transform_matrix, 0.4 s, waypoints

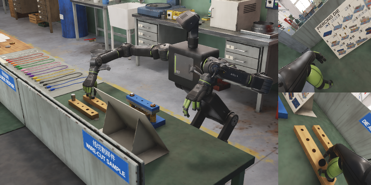R 529 -400 52, 0 1 -100, 87 49 1, 26, tips 15 18 125, 15 75 125, 6 44 74, -10 40 66, -22 39 60. L 439 395 210, 0 0 -100, -100 -1 0, 68, tips 15 -5 124, 24 -88 126, 6 -89 125, -10 -40 66, -21 -39 59. Base. Camera 1504 1344 939, -56 -72 -41, -78 63 -3
right matrix: -0.488 0.873 0.004 0.529 0.873 0.488 0.007 -0.400 0.005 0.007 -1.000 0.052; gripper: 0.026; thumb: 0.015 0.018 0.125; index: 0.015 0.075 0.125; middle: 0.006 0.044 0.074; ring: -0.010 0.040 0.066; little: -0.022 0.039 0.060
left matrix: 0.011 -1.000 -0.004 0.439 -1.000 -0.011 0.002 0.395 -0.002 0.004 -1.000 0.210; gripper: 0.068; thumb: 0.015 -0.005 0.124; index: 0.024 -0.088 0.126; middle: 0.006 -0.089 0.125; ring: -0.010 -0.040 0.066; little: -0.021 -0.039 0.059
base: 0.000 0.000 0.000

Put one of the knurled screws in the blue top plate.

right matrix: -0.488 0.873 0.005 0.529 0.873 0.488 0.008 -0.399 0.004 0.008 -1.000 0.049; gripper: 0.024; thumb: 0.015 0.022 0.125; index: 0.015 0.072 0.125; ring: -0.010 0.040 0.067; little: -0.021 0.039 0.059
left matrix: 0.011 -1.000 -0.004 0.439 -1.000 -0.011 0.001 0.395 -0.001 0.004 -1.000 0.210; index: 0.024 -0.089 0.125
